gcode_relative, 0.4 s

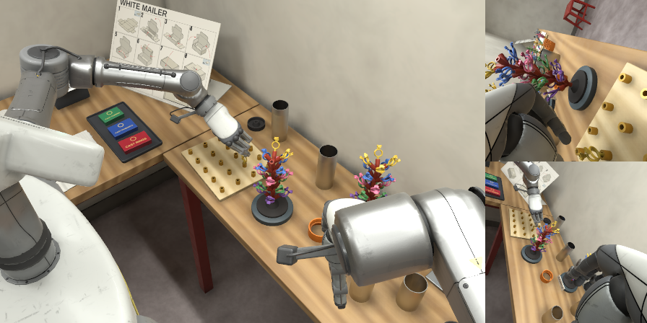R 388 -196 389, 0 0 -100, 71 70 0, 104, tips 9 -10 133, 25 112 135, 7 113 135, -11 113 131. L 636 327 82, 50 -16 -85, 17 98 -9, 13, tips 15 -30 134, 16 -71 136, 7 -47 80, -11 -43 71. Base. Camera 69 -405 960, 43 56 -71, 77 -64 -3

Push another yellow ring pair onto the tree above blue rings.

T1 G91 G1 X0.3 Y0.0 Z-0.1
T2 G91 G1 X0.3 Y-0.1 Z-32.6 A0.0 B0.0 C0.0 S13.1
